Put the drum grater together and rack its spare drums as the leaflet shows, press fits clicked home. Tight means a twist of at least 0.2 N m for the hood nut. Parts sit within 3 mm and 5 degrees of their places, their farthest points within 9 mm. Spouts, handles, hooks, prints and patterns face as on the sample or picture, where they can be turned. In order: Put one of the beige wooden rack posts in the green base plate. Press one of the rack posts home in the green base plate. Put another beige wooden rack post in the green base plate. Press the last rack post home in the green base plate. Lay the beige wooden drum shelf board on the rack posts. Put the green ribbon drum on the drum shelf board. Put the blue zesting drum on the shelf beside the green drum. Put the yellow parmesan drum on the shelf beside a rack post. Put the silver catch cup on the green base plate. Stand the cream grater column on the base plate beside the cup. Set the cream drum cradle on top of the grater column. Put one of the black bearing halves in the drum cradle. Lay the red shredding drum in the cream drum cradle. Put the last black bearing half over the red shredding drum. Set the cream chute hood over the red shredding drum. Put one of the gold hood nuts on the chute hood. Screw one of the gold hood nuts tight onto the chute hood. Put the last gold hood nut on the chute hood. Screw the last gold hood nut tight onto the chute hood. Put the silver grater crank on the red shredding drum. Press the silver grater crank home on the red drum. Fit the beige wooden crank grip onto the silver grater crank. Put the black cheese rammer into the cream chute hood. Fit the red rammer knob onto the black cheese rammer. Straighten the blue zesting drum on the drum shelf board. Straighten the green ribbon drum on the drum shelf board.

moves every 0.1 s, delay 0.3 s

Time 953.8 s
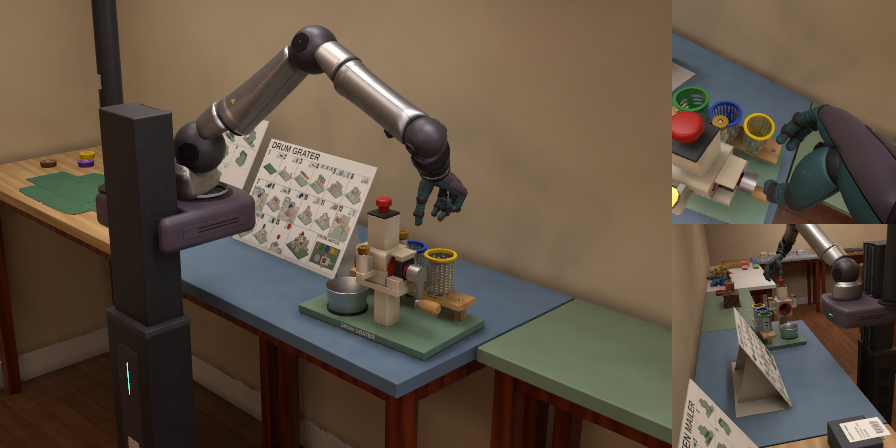C519 R549657685476594522570500572048t515516624i524579625m506578625r490540566l479539559e491579714

R500567499e515536491
R498566501e513534492
R497560502e511532492
R496552503e508526496
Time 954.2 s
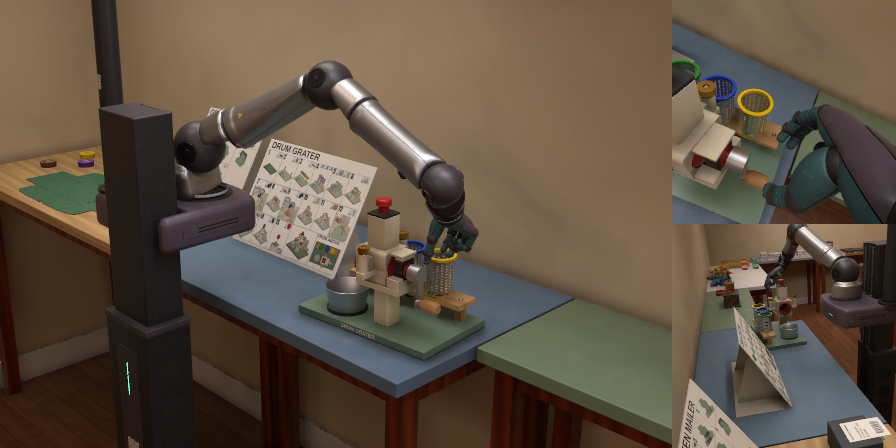C519 R552677682474594524568500573050t515514624i524580625m506579625r490541566l479539560e497594708

R494541504
R493530505
R494520505
R496513504
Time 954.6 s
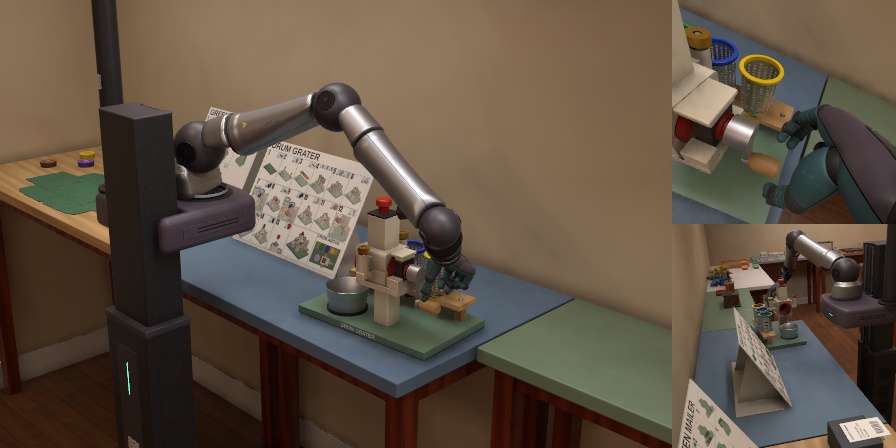C519 R551696682474594524568500573050t515514624i524580625m506579625r490541566l479539560e501603706

R497507503
hold
hold
hold
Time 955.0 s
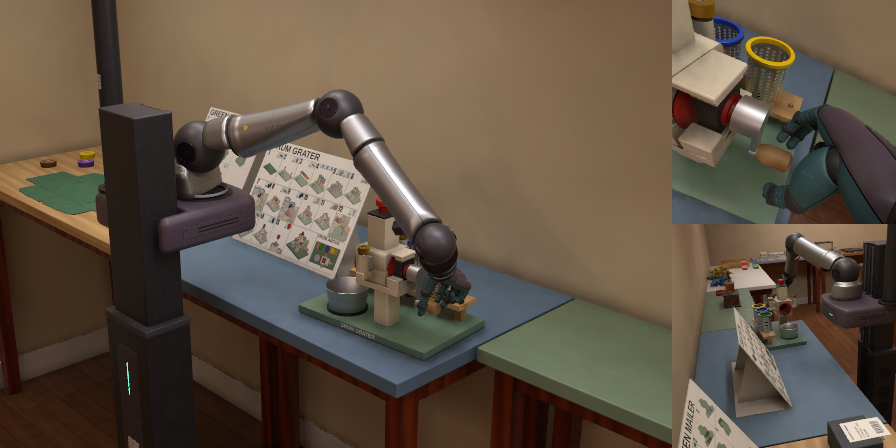C519 R550701684474594524568500573050t515514624i524580625m506579625r490541566l479539560e501605705

hold
hold
R498499500
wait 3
R497499499
R495499497
R494499496
R495499496
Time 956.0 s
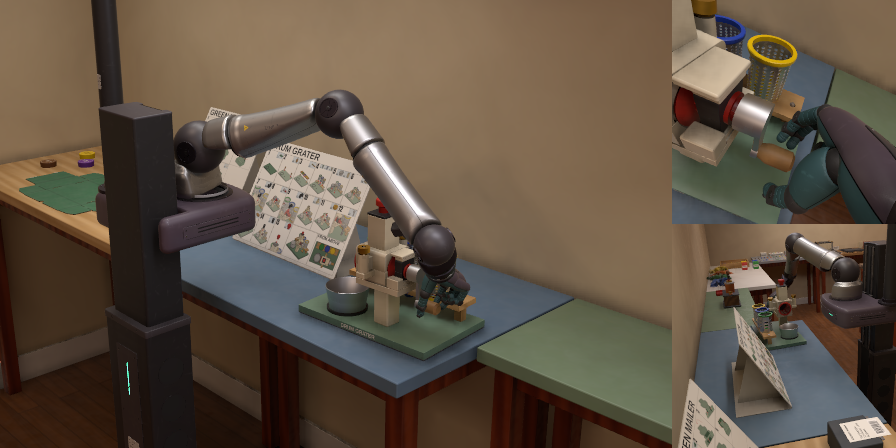C519 R549702684474594524568500573050t515514624i524580625m506579625r490541566l479539560e501605706

R496499497
R497499498
hold
hold
